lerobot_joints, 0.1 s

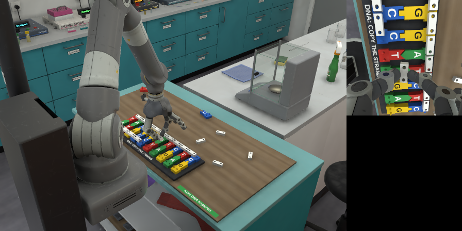R joints -49 39 -16 114 11 31 15, 468 280 99, 4 -1 -100, 100 -6 4, 11, tips 0 -19 176, 30 110 168, 0 16 178, -30 110 168. Torso joints 881. Base. Camera -263 -697 945, 54 65 -53, 77 -64 0
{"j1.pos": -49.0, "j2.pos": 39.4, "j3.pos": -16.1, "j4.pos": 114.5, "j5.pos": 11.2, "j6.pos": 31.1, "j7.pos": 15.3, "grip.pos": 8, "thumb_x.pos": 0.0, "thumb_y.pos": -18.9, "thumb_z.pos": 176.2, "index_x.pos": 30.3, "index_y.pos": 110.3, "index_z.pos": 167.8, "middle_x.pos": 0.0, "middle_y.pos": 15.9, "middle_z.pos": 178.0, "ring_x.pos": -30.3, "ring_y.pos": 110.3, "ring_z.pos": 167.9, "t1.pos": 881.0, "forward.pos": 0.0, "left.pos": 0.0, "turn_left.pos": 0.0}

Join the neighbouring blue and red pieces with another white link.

{"j1.pos": -53.5, "j2.pos": 39.7, "j3.pos": -15.1, "j4.pos": 115.1, "j5.pos": 11.3, "j6.pos": 30.2, "j7.pos": 18.0, "grip.pos": 0, "thumb_x.pos": 0.0, "thumb_y.pos": -16.0, "thumb_z.pos": 176.0, "index_x.pos": 30.3, "index_y.pos": 110.3, "index_z.pos": 167.9, "middle_x.pos": 0.0, "middle_y.pos": 11.0, "middle_z.pos": 176.4, "ring_x.pos": -30.3, "ring_y.pos": 110.2, "ring_z.pos": 168.0, "t1.pos": 880.9, "forward.pos": 0.1, "left.pos": 0.0, "turn_left.pos": 0.0}
